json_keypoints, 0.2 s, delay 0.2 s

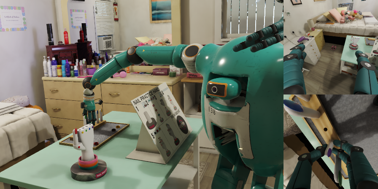R 311 -784 52, 3 -17 -98, -5 98 -17, 7, tips 0 -13 146, 12 14 147, -12 7 147. L 355 230 509, 73 -57 -37, -65 -74 -15, 126, tips 0 75 145, 12 -74 147, -12 -74 147. Base. Camera 969 648 564, -57 -79 -23, -80 59 -5
{"right": {"points": [307.8, -763.8, 170.1, 311.9, -797.9, 54.4, 310.7, -771.1, 49.6], "thumb": [0.0, -13.4, 145.5], "index": [11.5, 14.4, 147.5], "middle": [-11.5, 7.4, 146.9]}, "left": {"points": [267.5, 298.8, 553.2, 307.7, 175.9, 498.3, 403.2, 284.3, 519.9], "thumb": [0.0, 75.1, 145.4], "index": [11.5, -74.1, 146.5], "middle": [-11.5, -74.1, 146.5]}, "base": [0.0, 0.0, 0.000]}

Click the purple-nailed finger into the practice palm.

{"right": {"points": [307.7, -763.7, 171.1, 311.8, -794.3, 54.7, 310.9, -774.6, 51.2], "thumb": [0.0, 1.1, 140.0], "index": [11.5, 1.3, 142.4], "middle": [-11.5, -1.5, 142.3]}, "left": {"points": [267.4, 298.9, 553.0, 307.7, 176.0, 498.3, 403.2, 284.3, 520.0]}}
